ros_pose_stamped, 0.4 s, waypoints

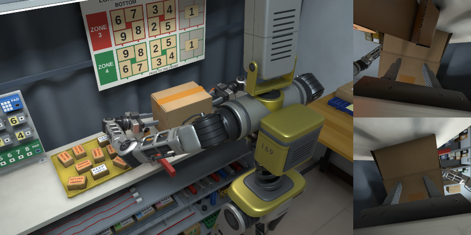R 492 -118 107, 6 98 -19, -100 6 0, 57. L 510 189 106, -6 -98 -19, 100 -6 0, 56. Base. Camera -476 641 890, 70 -41 -59, -53 -85 -3
right_pose: {position: {x: 0.4925, y: -0.1175, z: 0.1068}, orientation: {x: -0.529, y: 0.562, z: 0.435, w: 0.464}}
right_gripper: {position: 0.0570}
left_pose: {position: {x: 0.5102, y: 0.1891, z: 0.1063}, orientation: {x: 0.561, y: 0.530, z: -0.463, w: 0.436}}
left_gripper: {position: 0.0558}
base: {forward: 0.0000, left: 0.0000, turn_left: 0.000}

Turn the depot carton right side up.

right_pose: {position: {x: 0.4945, y: -0.0953, z: 0.1168}, orientation: {x: -0.513, y: 0.574, z: 0.464, w: 0.437}}
left_pose: {position: {x: 0.5040, y: 0.1695, z: 0.1163}, orientation: {x: 0.536, y: 0.552, z: -0.484, w: 0.416}}
